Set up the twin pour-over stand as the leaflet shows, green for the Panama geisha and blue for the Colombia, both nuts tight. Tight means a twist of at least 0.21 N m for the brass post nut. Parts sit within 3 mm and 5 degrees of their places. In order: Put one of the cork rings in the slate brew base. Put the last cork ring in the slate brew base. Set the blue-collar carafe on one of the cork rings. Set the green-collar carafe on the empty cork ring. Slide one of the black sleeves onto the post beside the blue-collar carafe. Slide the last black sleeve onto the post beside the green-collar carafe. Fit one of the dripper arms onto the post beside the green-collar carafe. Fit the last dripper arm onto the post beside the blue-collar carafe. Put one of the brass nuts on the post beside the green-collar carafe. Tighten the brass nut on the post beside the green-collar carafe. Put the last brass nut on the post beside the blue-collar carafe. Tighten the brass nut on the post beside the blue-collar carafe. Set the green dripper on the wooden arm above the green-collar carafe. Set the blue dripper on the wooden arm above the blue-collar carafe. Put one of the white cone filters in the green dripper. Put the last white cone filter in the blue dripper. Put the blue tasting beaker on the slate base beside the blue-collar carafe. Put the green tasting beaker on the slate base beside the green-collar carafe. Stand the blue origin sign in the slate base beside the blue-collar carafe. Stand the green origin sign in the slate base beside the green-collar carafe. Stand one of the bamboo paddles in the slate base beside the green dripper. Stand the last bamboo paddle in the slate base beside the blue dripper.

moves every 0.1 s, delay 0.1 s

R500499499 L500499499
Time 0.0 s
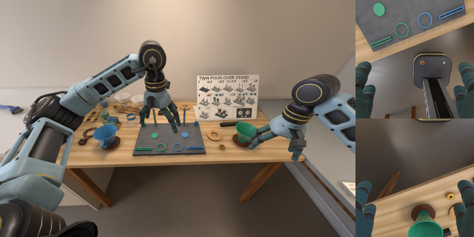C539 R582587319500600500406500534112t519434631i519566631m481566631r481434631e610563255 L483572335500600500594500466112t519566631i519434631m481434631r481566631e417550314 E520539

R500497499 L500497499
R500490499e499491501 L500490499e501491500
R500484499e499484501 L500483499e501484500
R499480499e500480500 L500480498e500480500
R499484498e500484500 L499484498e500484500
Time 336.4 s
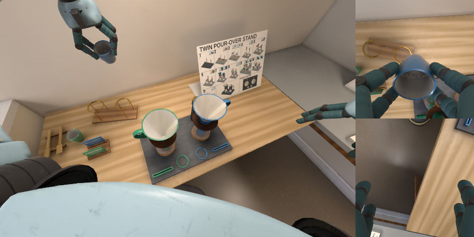C558 R608579290500600500436500577112t519434631i519566632m481566632r481434631e627546219 L443552349499598519597496525039t519527631i519472631m481473631r481528631e392529290 E512557

L562510452500544509500
L560512450499544509500
L560513449498544508500
L560513450498544508500
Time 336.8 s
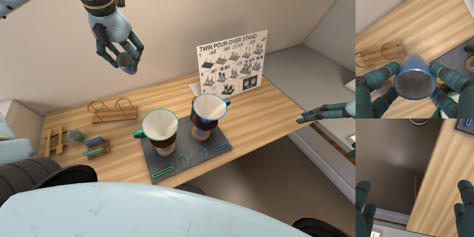C558 R608578290500600501436500577112t519434631i519566632m481566632r481434631e627546219 L463554335498598520597507477039t519527631i519472631m481473631r481528631e398524295 E512557

L560513450498545508500e539485521
L560513449498545509500e545483521
L560513449498545509500
L559513449498544509500
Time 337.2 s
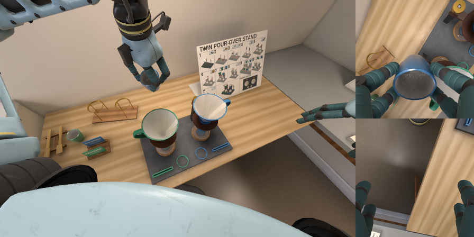C558 R608578290500600500436500577112t519434631i519566632m481566632r481434631e627546219 L482558320497598519575515435039t519527631i519472631m481473631r481528631e409520301 E512557

L559513449498544508500
L559513449497544508500
L559513449497544508500
L560514449497545508500e574496504
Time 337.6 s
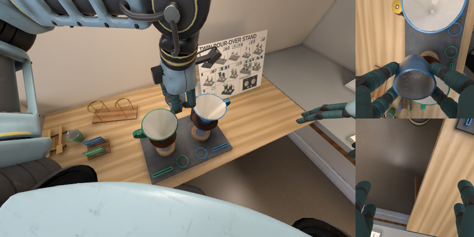C558 R608579291500600500436500577112t519434631i519566632m481566632r481434631e627546219 L500562305495598519535520408039t519527631i519472631m481473631r481528631e428516308 E512557

L558518450497545508500e574500499
L554525452497545508500e571506496
L547534456497544508500e564513495
L533547465497544508500
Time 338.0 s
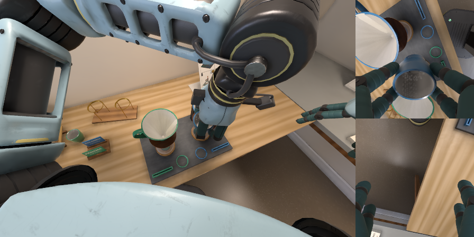C558 R607579291500600500436500577112t519434631i519566632m481566632r481434631e626546220 L519568290494598519486518403039t519527631i519472631m481473631r481528631e451515308 E512557

L519558475497544508500
L504567488497545508500
L493571499497544508500
L489572510496543508500
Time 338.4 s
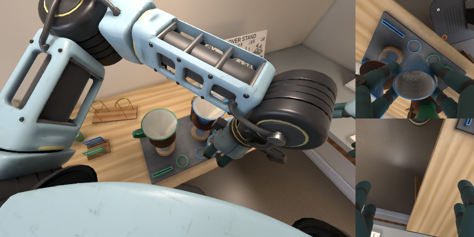C558 R607579291500600501436499577112t519434631i519566632m481566632r481434631e626546220 L527584281493598519442511420039t519527631i519472631m481473631r481528631e464522309 E512557

L489569517497539508500
L494562522497531506500
L498554523498522504500
L501543519499513502500
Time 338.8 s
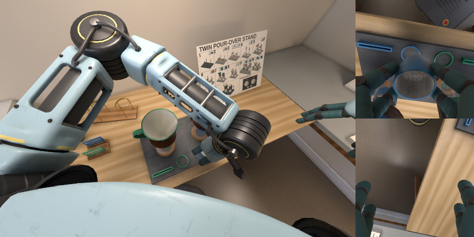C558 R607579291500600501436499577112t519434631i519566632m481566632r481434631e627546220 L525606285492598518413502451039t519527631i519472631m481473631r481528631e465533312 E512557

L501533513
L501522507
L500514503
L499507501
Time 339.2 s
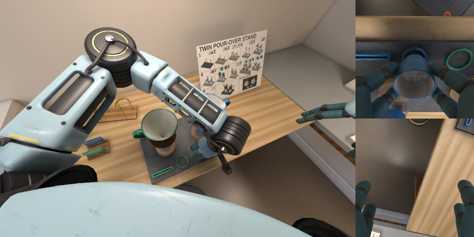C558 R607579290500600501436499577112t519434631i519566632m481566632r481434631e626546219 L525618291492598518408500462039t519527631i519472631m481473631r481528631e465539313 E512557

hold
hold
hold
hold
hold
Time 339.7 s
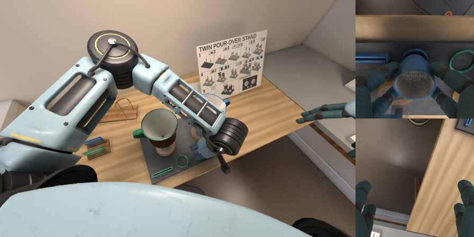C558 R607579291500600501436499577112t519434631i519566632m481566632r481434631e626546220 L525620291492598518408500461039t519527631i519472631m481473631r481528631e465540313 E512557

L498500500
hold
hold
hold
L498499499
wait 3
L499501500
L499502500499500500500
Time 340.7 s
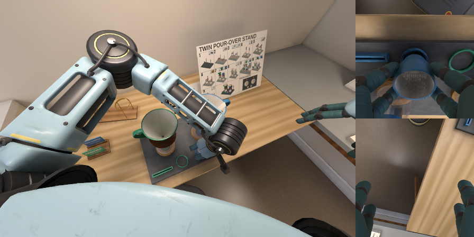C558 R607579291500600501436499577112t519434631i519566632m481566632r481434631e626546220 L525620291492598518408500461039t519527631i519472631m481473631r481528631e465540313 E512557

L499504500
L499505500
L498506500
L499506499
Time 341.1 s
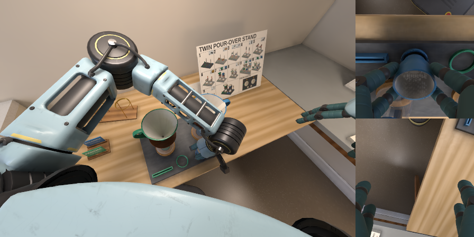C558 R607579291500600501436499577112t519434631i519566632m481566632r481434631e626546220 L525621291492598517408500461039t519527631i519472631m481473631r481528631e465540313 E512557

L499505499
L499504499
hold
hold
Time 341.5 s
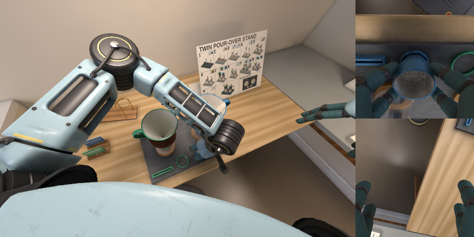C558 R607579291500600501436499577112t519434631i519566632m481566632r481434631e626546220 L525623291492598517408500461039t519527631i519472631m481473631r481528631e465541313 E512557

L499500499
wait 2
L499500499t500497499i500506499m500506499r500494499
Lt501500500i500499500m500499500r500499500
Lt500502500i500498500m500498500r500502500
Lt500504500i500496500m500496500r500504500
Lt499509500i500492500m500491500r500509500
Lt500509500i500491500m500490500r500509500
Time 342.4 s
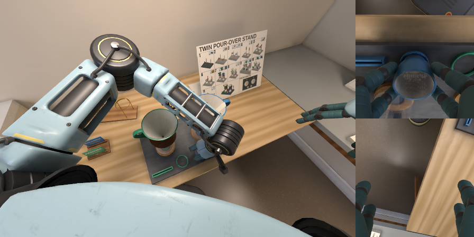C558 R607579291500600501436499577112t519434631i519566632m481566632r481434631e627546220 L525623291492598517408500461043t519529631i519470631m481470631r481530631e465542313 E512557

Lt500506500i500495500m500494500r500506500
hold
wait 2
L499498499
L499495499
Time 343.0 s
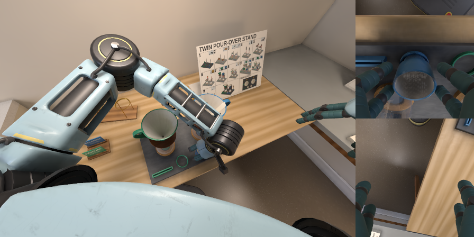C558 R607579291500600501436499577112t519434631i519566632m481566632r481434631e626546220 L525623291492598517408500461058t519537631i519463631m481463631r481537631e465542313 E512557

L499487499
L499476500
L499469500
L499468500
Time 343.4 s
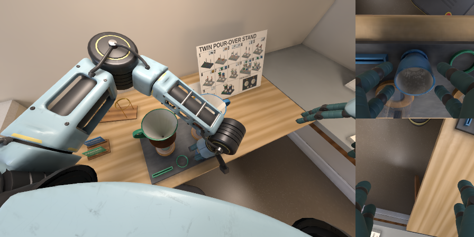C558 R607579291500600501436499577112t519434631i519566632m481566632r481434631e626546220 L525620291493598517408500461058t519537631i519463631m481463631r481537631e464540313 E512557

L499475499
hold
hold
L499497499
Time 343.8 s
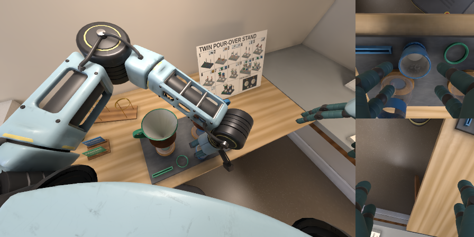C558 R607579291500600501436499577112t519434631i519566632m481566632r481434631e627546220 L525612291493598517408500461058t519537631i519463631m481463631r481537631e463536313 E512557

hold
hold
hold
L500495498
L501489495
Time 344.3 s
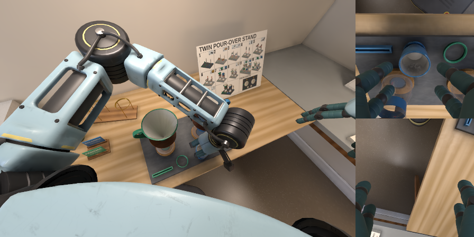C558 R607579291500600501436499577112t519434631i519566632m481566632r481434631e627546220 L525611291492598517408500461058t519537631i519463631m481463631r481537631e463536313 E512557

L503476491
L505462486500499500500
L505447482500496499500
L502438480499492499500
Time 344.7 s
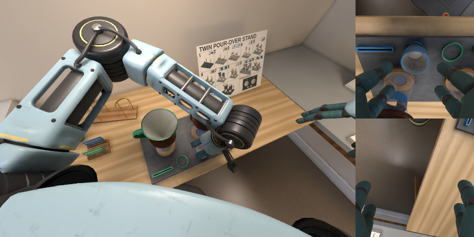C558 R607579291500600501436499577112t519434631i519566632m481566632r481434631e627546219 L526605289493598517408500461058t519537631i519463631m481463631r481537631e463533312 E512557

L492434483499485498500e491469493
L480435488498479498500
L464442498498475498500
L450452506498472498500
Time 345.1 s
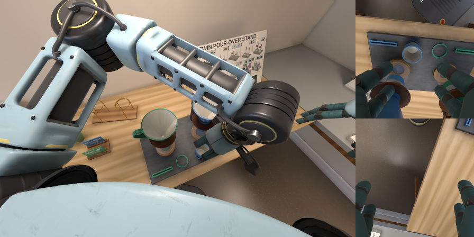C558 R607579291500600501436499577112t519434631i519566632m481566632r481434631e626546220 L525586284493598516413501450058t519537631i519463631m481463631r481537631e461525311 E512557

L438464515498471498500
L431473520498470498500
L427480524498470499500e419501496
L426485525498470500500e417505490
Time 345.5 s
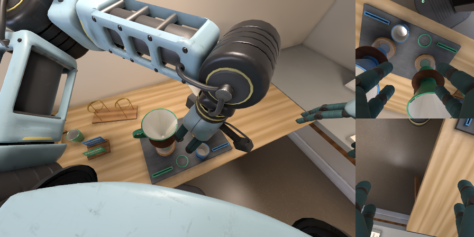C558 R607579291500600501436499577112t519434631i519566632m481566632r481434631e626546220 L509573287492599511432503427058t519537631i519463631m481463631r481537631e443520312 E512557

L425490526498470500500e418511483
L425493527498470501500e419516477
L425497528498470501500e423520470
L426501529498470501500
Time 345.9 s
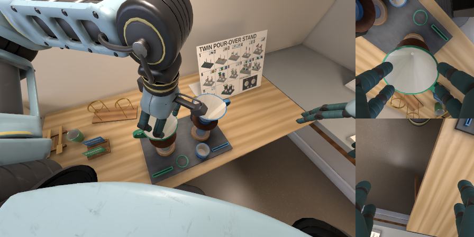C558 R608579291500600501436499577112t519434631i519566632m481566632r481434631e627546219 L486569295491599506458502409058t519537631i519463631m481463631r481537631e417523307 E512557

L426505530498470502500
L426508531498470502500
L427511531498470503500
L427513531499470503500
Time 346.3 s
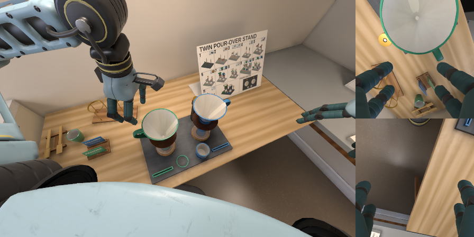C558 R608578291500600501436499577112t519434631i519566632m481566632r481434631e627546219 L464569305490599501488499401058t519537631i519463631m481463631r481537631e396531296 E512557

L427515531499470503500
L427516532499470504500
L427516532499470504500
L428516532499470505500
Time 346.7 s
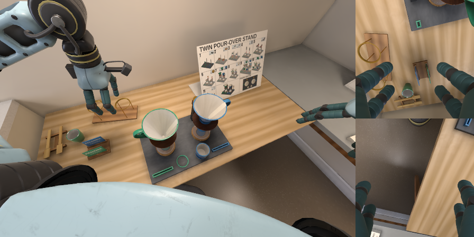C558 R608578291500600501436499577112t519434631i519566632m481566632r481434631e627546220 L442574314489599495520497402058t519537631i519463631m481463631r481537631e383540282 E512557

L428517531500470505500
L429520529500471505500
L430525526500472506500
L433532521500475505500
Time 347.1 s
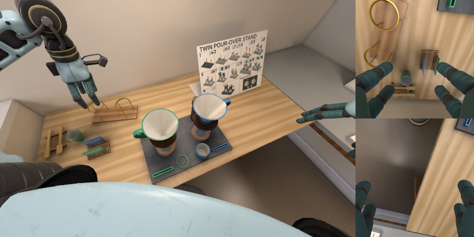C558 R608578291500600501436499577112t519434631i519566632m481566632r481434631e627546220 L421579324488599490550497413058t519537631i519463631m481463631r481537631e379544274 E512557

L440542511500480505500
L446549499501486504500
L452553484501492503500
Re500500500 L455552470e490513456
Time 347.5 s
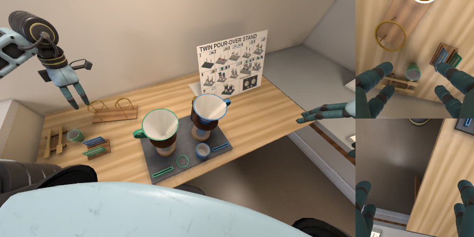C558 R608578291500600501436499577112t519434631i519566632m481566632r481434631e627546219 L402590329487598486569498427058t519537631i519463631m481463631r481537631e377547268 E512557

L458547460e492514448
L460541455
L466535458
L473529465
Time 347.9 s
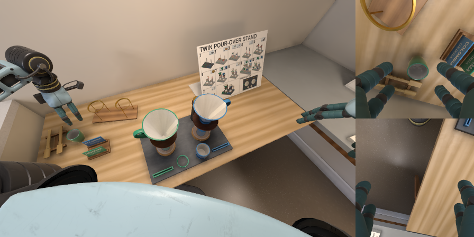C558 R608578291500600501436499577112t519434631i519566632m481566632r481434631e627546220 L388605320486598486571500430058t519537631i519463631m481463631r481537631e375551254 E512557

L482522476
L490516486
L495509493
hold
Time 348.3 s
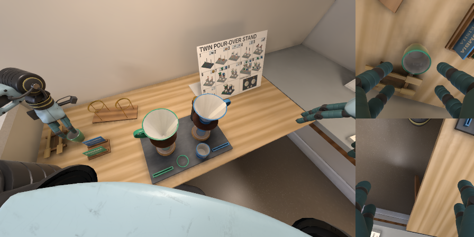C558 R608578291500600501436500577112t519434631i519566632m481566632r481434631e627546220 L381614311486598486571500430058t519537631i519463631m481463631r481537631e375552243 E512557

hold
L500500499
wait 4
L501500499
hold
hold
